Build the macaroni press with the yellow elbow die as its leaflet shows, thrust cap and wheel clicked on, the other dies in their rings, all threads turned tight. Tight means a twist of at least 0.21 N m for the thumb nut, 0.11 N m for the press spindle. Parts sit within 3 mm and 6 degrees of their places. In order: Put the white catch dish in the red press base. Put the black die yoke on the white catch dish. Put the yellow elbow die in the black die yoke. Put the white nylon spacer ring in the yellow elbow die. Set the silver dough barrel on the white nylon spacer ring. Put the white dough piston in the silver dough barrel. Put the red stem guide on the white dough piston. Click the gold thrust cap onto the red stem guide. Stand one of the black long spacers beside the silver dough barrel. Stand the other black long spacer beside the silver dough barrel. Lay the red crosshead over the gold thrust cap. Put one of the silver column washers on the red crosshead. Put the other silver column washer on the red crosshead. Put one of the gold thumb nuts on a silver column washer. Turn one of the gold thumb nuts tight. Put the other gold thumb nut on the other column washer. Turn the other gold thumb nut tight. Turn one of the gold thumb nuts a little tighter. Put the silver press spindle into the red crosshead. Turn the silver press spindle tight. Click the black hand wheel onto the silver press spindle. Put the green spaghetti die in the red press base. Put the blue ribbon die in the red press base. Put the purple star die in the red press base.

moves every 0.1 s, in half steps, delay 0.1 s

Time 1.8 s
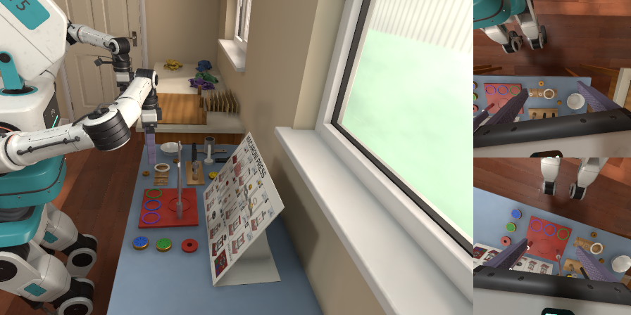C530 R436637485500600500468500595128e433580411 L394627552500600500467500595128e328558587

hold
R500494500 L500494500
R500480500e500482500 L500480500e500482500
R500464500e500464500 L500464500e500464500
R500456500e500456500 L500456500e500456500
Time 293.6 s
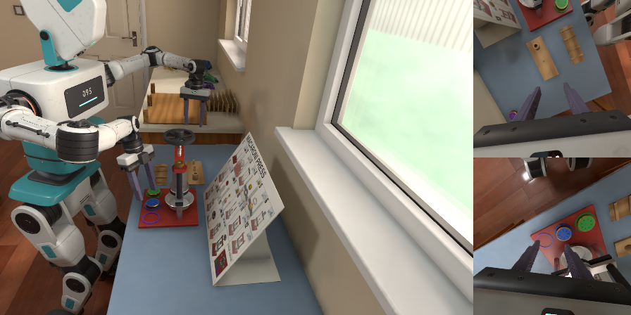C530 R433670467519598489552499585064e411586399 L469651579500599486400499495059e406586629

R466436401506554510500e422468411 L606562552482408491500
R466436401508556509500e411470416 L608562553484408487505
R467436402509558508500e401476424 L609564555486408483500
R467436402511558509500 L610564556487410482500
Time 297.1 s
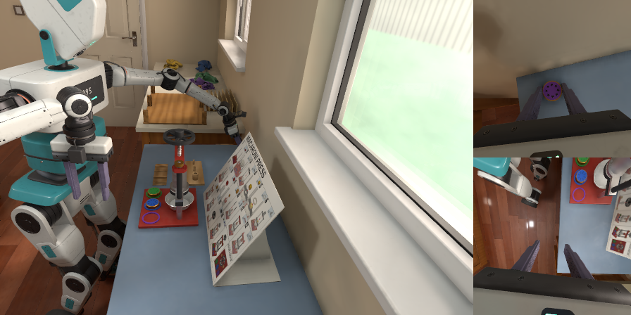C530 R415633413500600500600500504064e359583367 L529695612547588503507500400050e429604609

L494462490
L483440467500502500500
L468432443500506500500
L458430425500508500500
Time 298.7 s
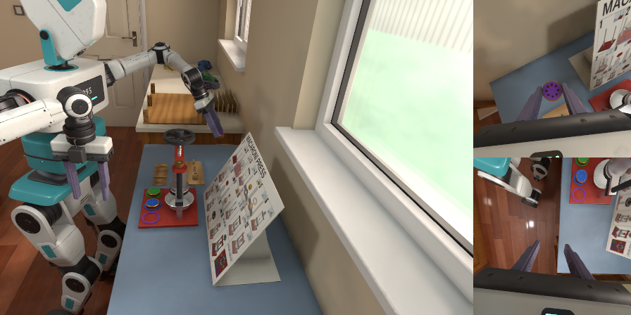C530 R415633413500600500600500504064e359583367 L492640548546588490479500402050e420574617

L449432412500514500500e517458467
L451432411500514500500e519458460
L451434411500514500500e518456456
L451434413500514500500e515454453
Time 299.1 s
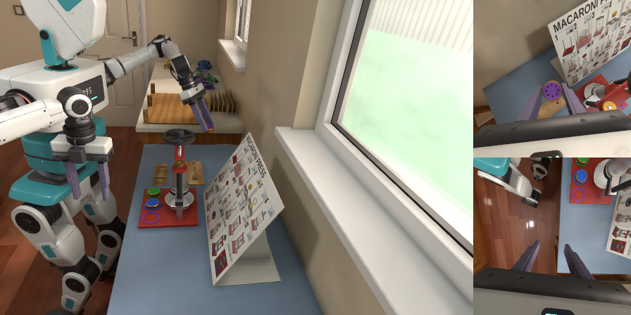C530 R415633413500600500600500504064e359583367 L481626528545588486469500405050e424565608

L451432413500514500500e514454449
L451432413498514501500e512454446
L449434412498514501500
L448440410499514498500
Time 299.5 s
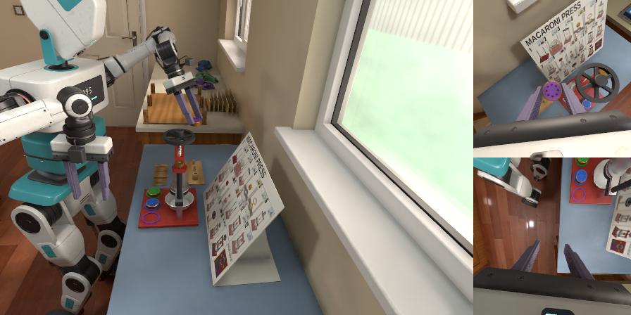C530 R415633413500600500600500504064e359582367 L470611509542589481459500409050e427554596

L447450409499512498500
L444468403500514500500
L440486398500514500500e506470417
L440502398499512498500e503474414
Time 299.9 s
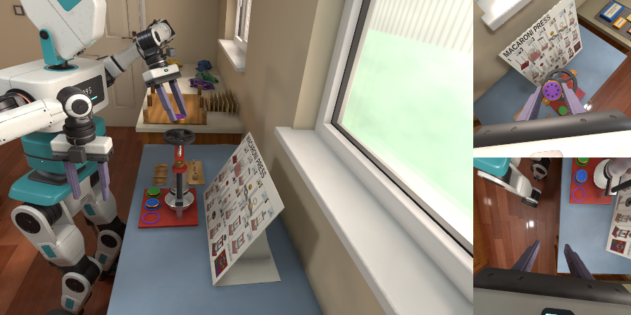C530 R415633413500600500600500504064e359583367 L458604488541589477450501413050e429547578

L442516400497512500500e503484417
L452546415498510501500
L463578437498508501500
L478600461
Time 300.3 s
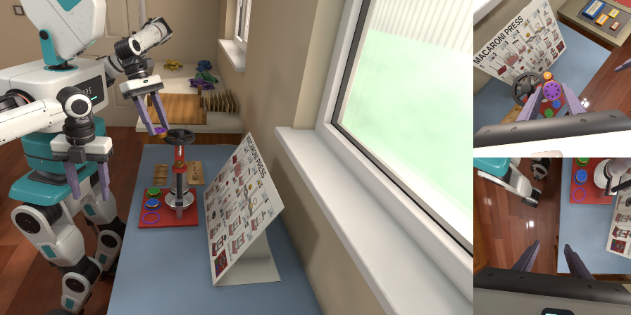C530 R415633413500600500600500504064e359583367 L447614469539589474444500417050e430546561

L489612481
L493618488500502500500
L492618491e520540462
L492616491e519546458
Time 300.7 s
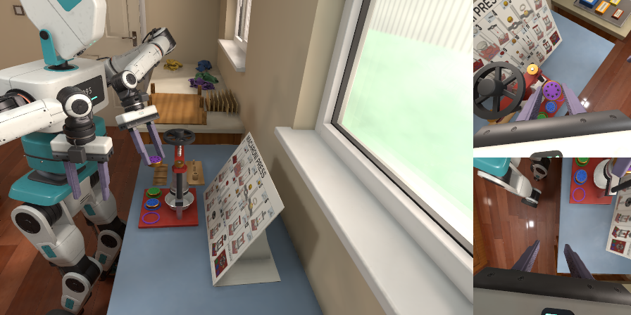C530 R415633413500600500600500504064e359583367 L445640465538588473443500418050e435554552

L492616491e519552458
L494618492500502500500e518560456
L495616491e516566457
L495612491e513570460
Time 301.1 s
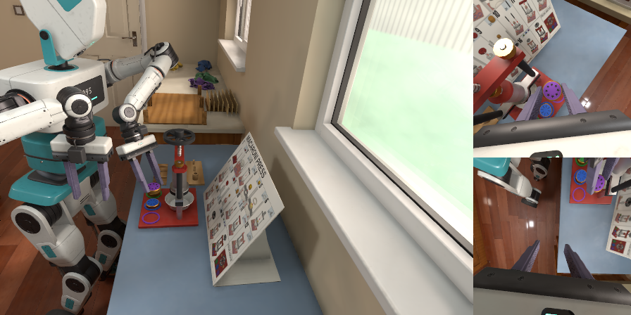C530 R415633413500600500600500504064e359583367 L443665462538588473442500419050e439568542

L495604494e510570465
L496580495e508556478
L497552497e503538485
L499526498e501518492
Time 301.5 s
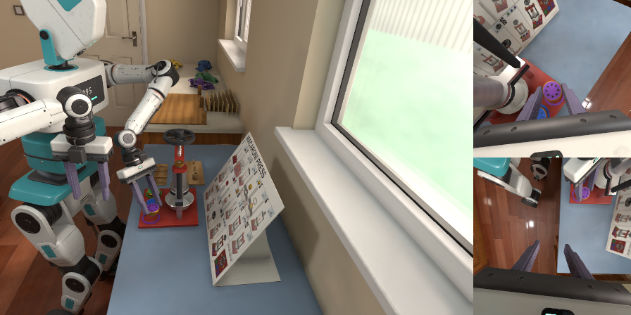C530 R415633413500600500600500504064e359583367 L442684461538588473442500419050e441580535

hold
hold
hold
L492510506
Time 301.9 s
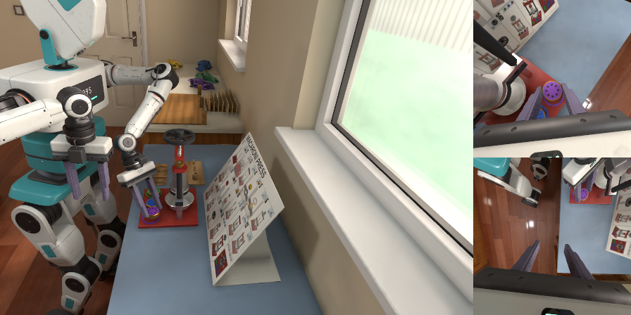C530 R415633413500600500600500504064e359582367 L442685461538588473442500419050e441581535

L486522512
L489524509
L495516504
L498514501
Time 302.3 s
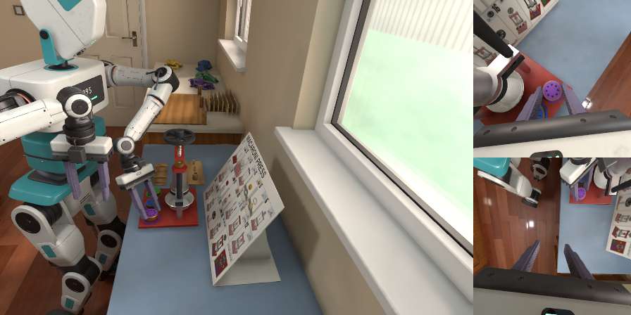C530 R415633413500600500600500504064e359582367 L440689463538588473442500419050e441584535

L500512500
hold
hold
hold
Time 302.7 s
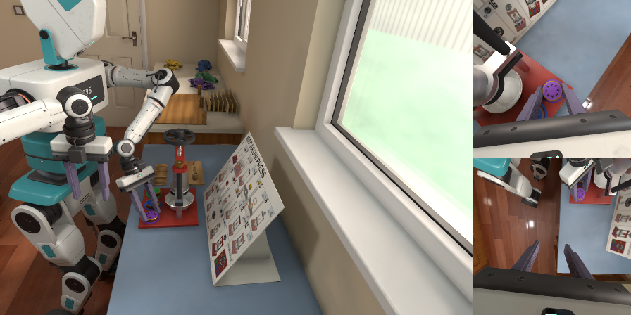C530 R415633413500600500600500504064e359582367 L440691463538588473442500418050e441586534

hold
hold
L498502501500500500514
hold
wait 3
